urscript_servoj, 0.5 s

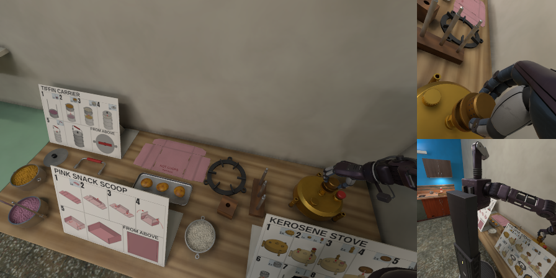R joints 58 71 -109 55 -11 44 70, 394 -476 182, 0 0 -100, 71 71 0, 29, tips 13 18 104, 19 60 105, 5 60 105, -9 36 47, -18 35 42. Torso joints 923. Base. Camera 125 -12 818, 62 -5 -78, -8 -100 0
servoj([1.0068, 1.2421, -1.8986, 0.9553, -0.1980, 0.7748, 1.2237])
rq_move(162)
set_thumb([0.013, 0.018, 0.104])
set_index([0.019, 0.060, 0.105])
set_middle([0.005, 0.060, 0.105])
set_ring([-0.009, 0.036, 0.047])
set_little([-0.018, 0.035, 0.042])
set_torso([0.923])
set_base([0.000, 0.000, 0.0000])

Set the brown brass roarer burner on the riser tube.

servoj([1.1812, 1.3815, -2.1178, 1.4410, -0.0478, -0.0585, 1.7549])
rq_move(210)
set_thumb([0.013, 0.033, 0.100])
set_index([0.019, 0.055, 0.104])
set_middle([0.005, 0.055, 0.103])
set_little([-0.017, 0.034, 0.043])
set_base([0.000, 0.000, 0.0003])
